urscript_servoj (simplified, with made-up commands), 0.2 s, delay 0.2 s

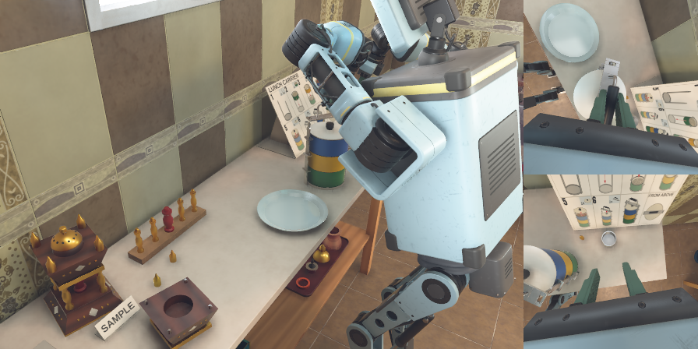R joints 100 63 -64 126 -102 99 41, 448 -293 294, 36 -3 -93, 29 -95 14, 42. L joints 137 -8 -104 88 -76 89 158, 424 -71 294, 27 25 -93, 90 -40 15, 17. Torso joints 466. Base. Camera -364 1048 846, 60 -61 -52, -71 -70 0
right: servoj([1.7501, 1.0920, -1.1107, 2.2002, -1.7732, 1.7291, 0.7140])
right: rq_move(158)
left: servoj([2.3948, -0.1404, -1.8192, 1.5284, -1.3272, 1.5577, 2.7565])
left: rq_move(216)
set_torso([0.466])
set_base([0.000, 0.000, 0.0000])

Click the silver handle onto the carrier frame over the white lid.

left: servoj([2.3797, -0.1377, -1.8334, 1.5420, -1.3419, 1.5411, 2.7686])
left: rq_move(254)
